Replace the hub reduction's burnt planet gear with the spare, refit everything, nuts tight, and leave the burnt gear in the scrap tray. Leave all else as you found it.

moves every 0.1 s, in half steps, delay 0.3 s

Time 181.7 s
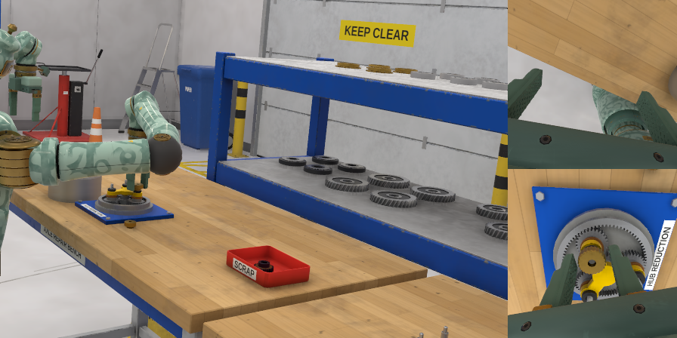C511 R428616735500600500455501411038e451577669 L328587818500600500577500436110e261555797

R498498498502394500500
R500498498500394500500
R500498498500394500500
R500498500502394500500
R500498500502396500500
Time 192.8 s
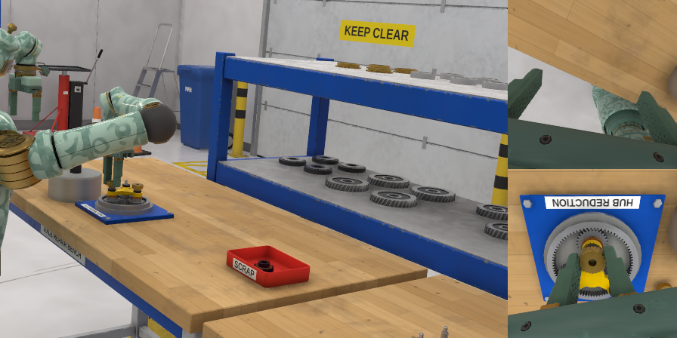C511 R411615733500600500443500582028e446561671 L327587818500600500577500436110e261555797

R500502500500618500500
R500502500500618500500
R498502500498618500500
R498502498498618500500
R498502498498620500500
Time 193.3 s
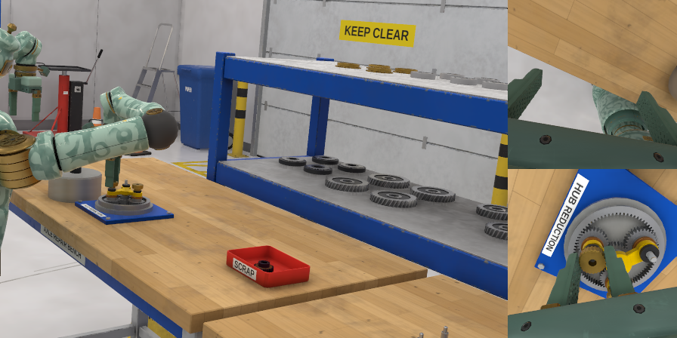C511 R411615733500600500539500592028e448565671 L327587818500600500577500436110e261555797

R498504498498620502500
R498504498500618502500
R498504498498618502500
R498504498498618502500
R498504498498618502500
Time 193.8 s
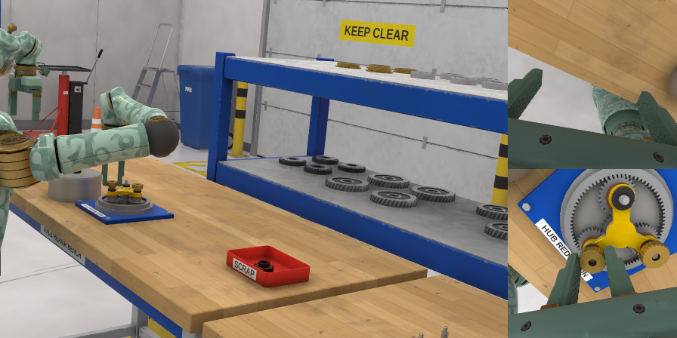C511 R411615733500600500600500493028e448569672 L328587818500600500577500436110e261555797

R496504498498618502500
R496504498498618500500
R496504498498618500500e501534512
R496504498498618502500
R496504498500618502500
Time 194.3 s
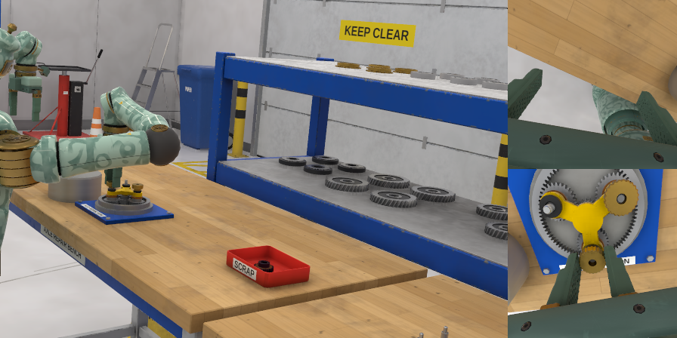C511 R412615733500600500537500407028e449575674 L328587818500600500577500436110e261555797

R496504500498618500500
R496504500498618502500
R496504500500618502500e500520504
R496504500498618502500
R496504500498610502500
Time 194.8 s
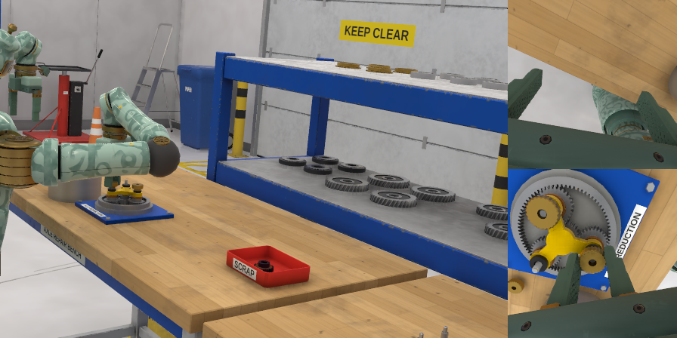C511 R412615733501600501441501419028e449582676 L328587818500600500577500436110e261555797

R496504500500570502500
R498504500500524502510
hold
hold
hold
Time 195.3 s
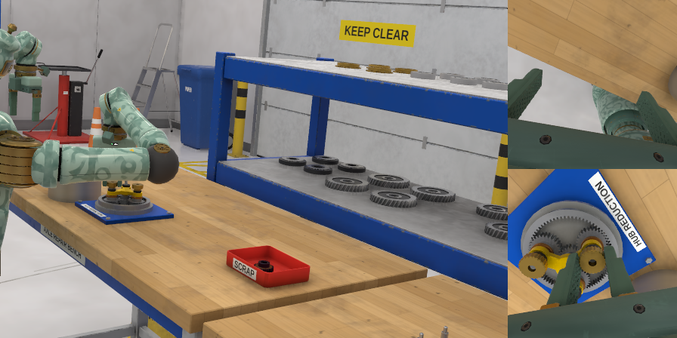C511 R412615733501600500402501481036e449586677 L328587818500600500577500436110e261555797

R498498498500492500500
R498498500500452500500
R500498500502406500500
R500498500502386500500
R498498498502384500500
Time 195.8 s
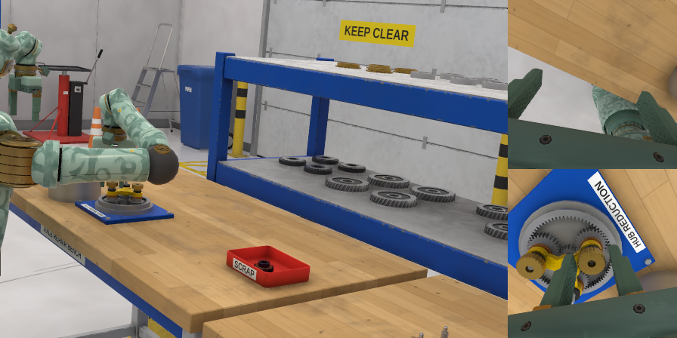C511 R411615733500600500406500466038e449585677 L328587818500600500577500436110e261555797

R498498500502382500500
R500498498500384500500
R500500498500384500500
R500500500502382500500
R500498500502384500500
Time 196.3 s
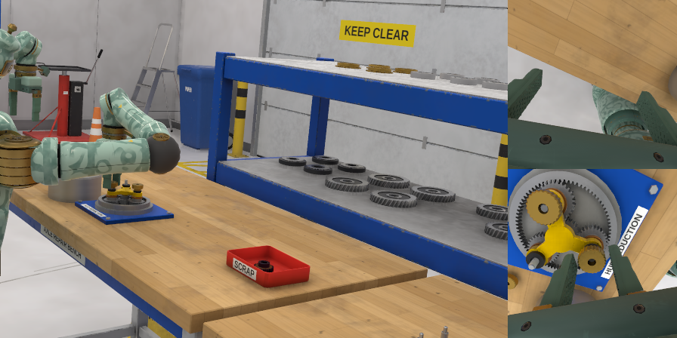C511 R411615733500600500489500401038e449577674 L328587818500600500577500436110e261555797

R500498500502384500500
R500498500502384500500
R498498498502384500500
R498498498500382500500
R500498500500382500500
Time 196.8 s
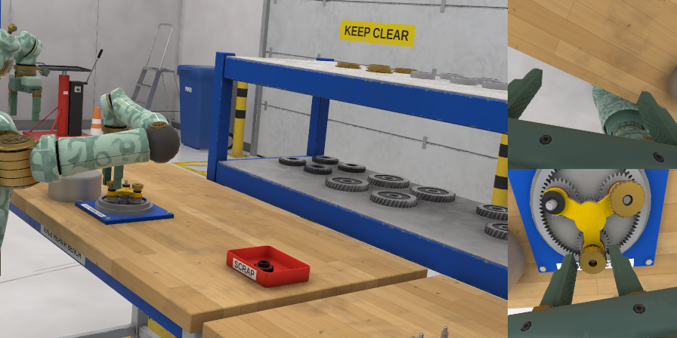C511 R411615733500600500584500446038e449571673 L328587818500600500577500436110e261555797

R500498500502382500500
R500498500502384500500
R498498498500382500500
R498500498500382500500
R500500500502384500500
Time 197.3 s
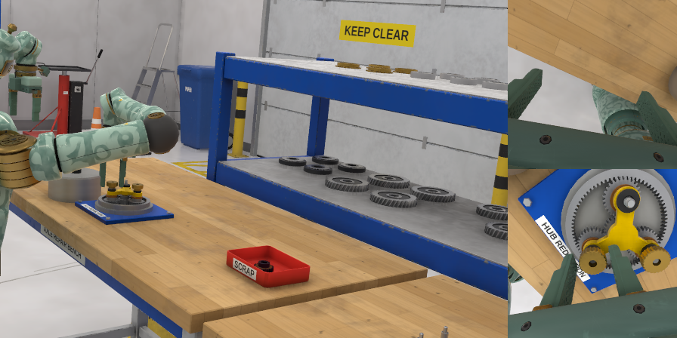C511 R411615733500600500585500553038e448565672 L328587818500600500577500436110e261555797

R500498500500384500500
R500498498500382500500
R498498498500382500500
R498498500500384500500
R500500500500392500462
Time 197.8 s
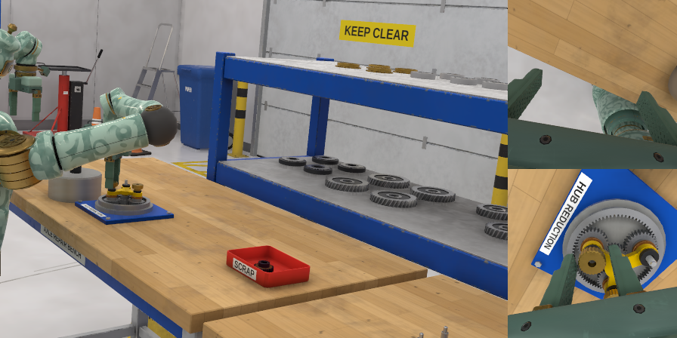C511 R411615733500600500478500598038e447561671 L328587818500600500577500436110e261555797

R500500500500434500500
R500498498500476500500
hold
R498498500500508500500
R498498500500550500500
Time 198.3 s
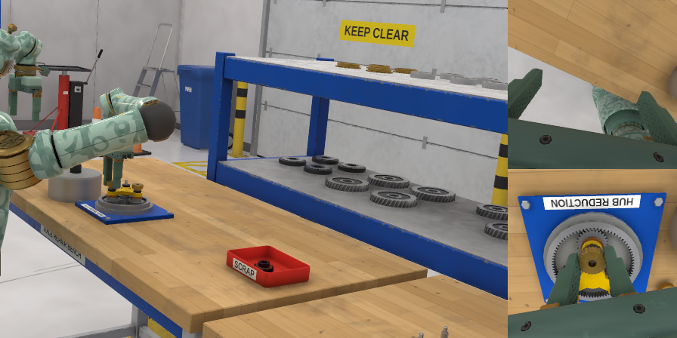C511 R411615733500600499424501565028e446559671 L328587818500600500577500436110e261555797

R498498500500596500500
R498498500500614500500
R498498500500616500500
R498498500500616500500
R498498500500618500500
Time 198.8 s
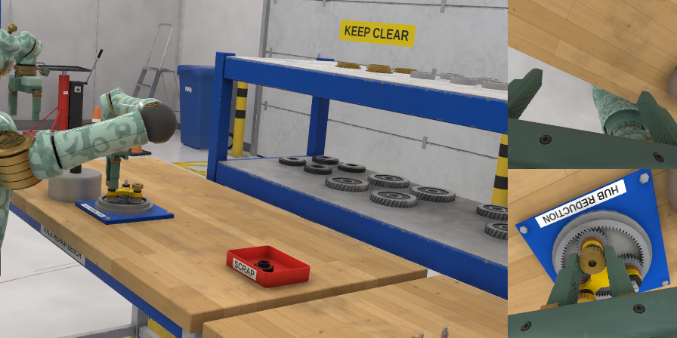C511 R411615733500600500485500599028e446561671 L328587818500600500577500436110e261555797

R498498500500618500500
R498498500500616500500
R498498500498616500500
R498498500498618500500e506524505
R498498500500618500500
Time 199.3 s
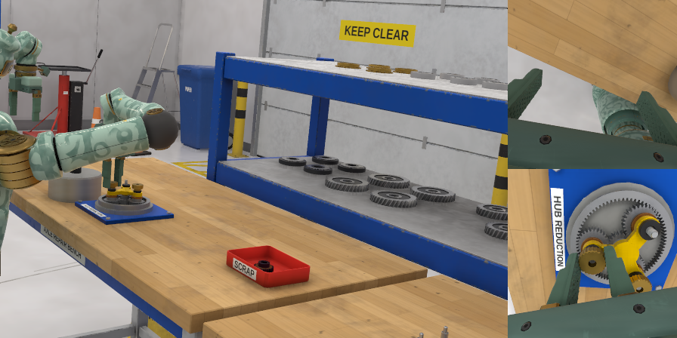C511 R411615733500600500575500566028e448565671 L328587818500600500577500436110e261555797

R498498498500618500500
R498498498500616500500
R498500500500616500500
R498500500500616502500
R498500500500616500500
